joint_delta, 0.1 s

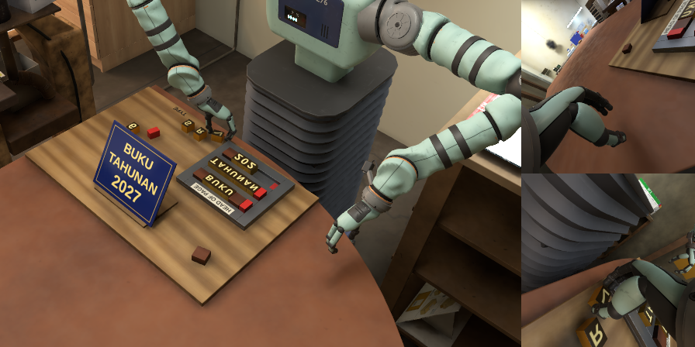R joints 102 42 -139 119 49 7 5, 291 -102 780, 0 0 -100, -36 93 0, 37, tips 12 15 105, 18 64 106, 3 64 105. L joints 38 97 -66 121 47 -29 63, 409 372 838, 0 0 -100, -97 26 0, 42, tips 13 -12 105, 18 -67 106, 3 -67 106. Torso joints 243. Base. Camera 1137 648 1771, -58 -41 -71, -64 76 9

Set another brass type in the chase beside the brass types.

R497501503500501497499500t500500500m500499500 L500500500500500500500501t500500500i500499500m500500500
